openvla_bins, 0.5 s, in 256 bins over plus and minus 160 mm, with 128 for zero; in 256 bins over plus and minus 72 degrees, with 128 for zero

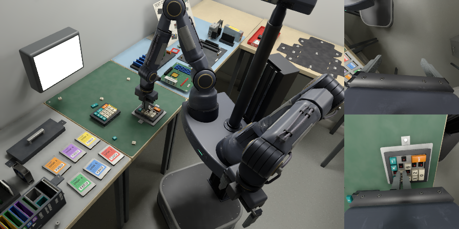R -139 -38 1425, -12 69 71, 84 45 -30, 5. L 174 250 763, -11 69 71, 42 68 -60, 110. Base. Camera 1054, 11 -69 -71

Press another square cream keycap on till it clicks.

128 123 123 128 128 128 17 128 128 128 128 128 128 255 128 128 128
